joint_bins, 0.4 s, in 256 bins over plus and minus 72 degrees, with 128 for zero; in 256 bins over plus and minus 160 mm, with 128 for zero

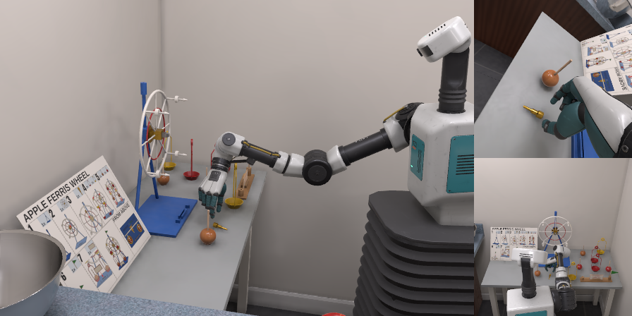R joints 58 9 56 42 -95 -66, 644 -213 60, 0 1 -100, 37 93 1, 21, tips 15 22 124, 15 72 125, 6 44 75, -10 40 66, -21 39 59. Torso joints 258. Base. Camera 604 1148 738, -2 -94 -34, -100 0 4

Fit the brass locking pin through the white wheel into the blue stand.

125 127 122 126 135 124 54 128 128 128 128 128 128 128 128 128 128 128 128 128 128 128 128 128 128 128
